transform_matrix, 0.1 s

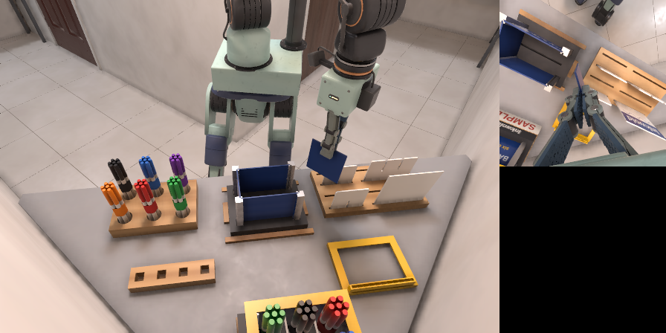R 419 226 201, -3 0 -100, -84 54 2, 2. Base. Camera 887 119 625, -68 -9 -73, -13 99 0
matrix: -0.535 -0.844 -0.027 0.419 -0.845 0.536 -0.004 0.226 0.018 0.021 -1.000 0.201; gripper: 0.002
base: 0.000 0.000 0.000

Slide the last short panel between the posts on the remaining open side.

matrix: -0.661 -0.750 -0.037 0.425 -0.750 0.661 -0.007 0.213 0.030 0.023 -0.999 0.212; gripper: 0.000
